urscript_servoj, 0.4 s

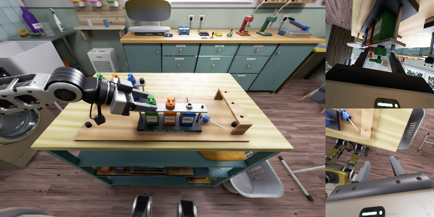R joints 117 74 -85 110 -71 115 10, 350 -348 244, 0 0 -100, 51 -86 0, 56. L joints 79 68 -82 136 80 -33 7, 385 72 151, 38 -76 -52, 90 44 0, 56. Torso joints 382. Base. Head 5 46. Camera 120 7 396, 69 6 -72, 8 -100 0
servoj([2.0351, 1.2843, -1.4886, 1.9143, -1.2479, 2.0103, 0.1720]) # right
rq_move(126) # right
servoj([1.3837, 1.1799, -1.4305, 2.3690, 1.3912, -0.5832, 0.1277]) # left
rq_move(125) # left
set_torso([0.382])
set_base([0.000, 0.000, 0.0000])
set_head([0.0821, 0.8002])

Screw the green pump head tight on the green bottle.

servoj([1.5832, 0.8845, -1.3950, 2.3740, 1.2523, -1.2172, 0.8140]) # left
